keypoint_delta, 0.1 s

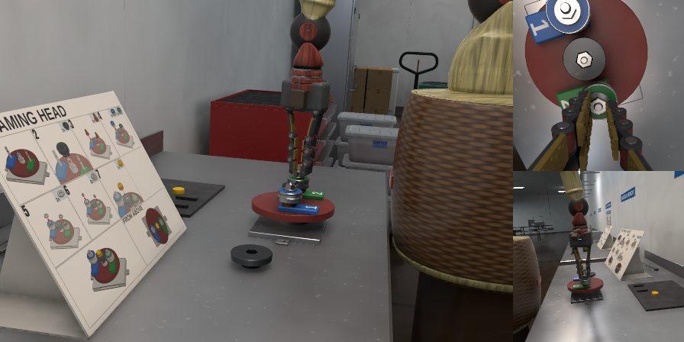R 106 256 1148, -1 100 0, -89 -1 46, 16. Camera 373, 1 23 97, 100 -5 0

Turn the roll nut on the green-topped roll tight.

R500499498486501497516501505
